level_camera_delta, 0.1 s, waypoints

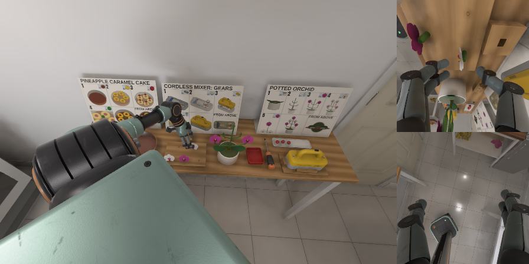R 568 192 -248, 46 89 0, 22 -12 -97, 126, tips 0 -75 146, 12 74 147, -12 74 147. L -39 746 566, 34 94 -1, 6 -1 100, 47, tips 0 32 145, 12 -32 146, -12 -31 147. Base. Head 50 50. Camera 833, 0 77 64, 100 0 0

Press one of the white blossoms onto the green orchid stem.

R500500500t500500500i500500500m500500500 L505520500500499501491t500495500i500505500m500505500 B500500500 E499500
